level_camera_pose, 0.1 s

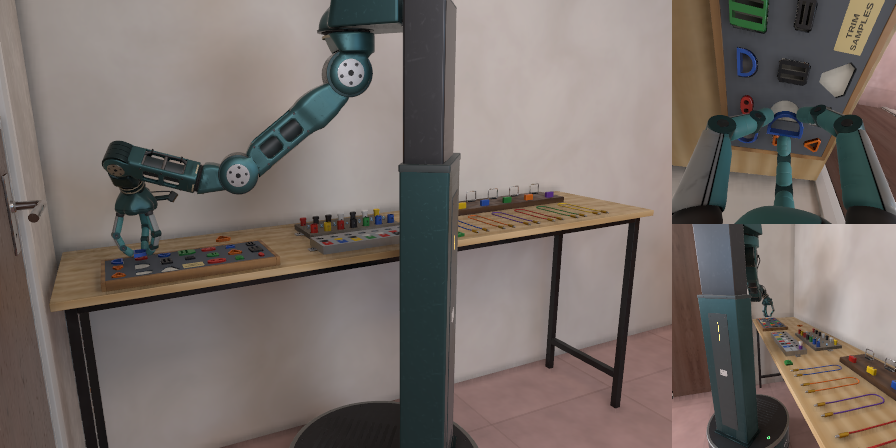R -495 360 1286, 0 100 0, 5 0 -100, 34, tips 0 -23 153, 23 13 152, -23 14 153. Base. Camera 426, -1 24 97, 100 3 0
R376590572500600500505500400034t500500500i500500500m500500500 B500500500

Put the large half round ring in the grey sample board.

R376593572500600500505500400019t500502499i498499500m503499500
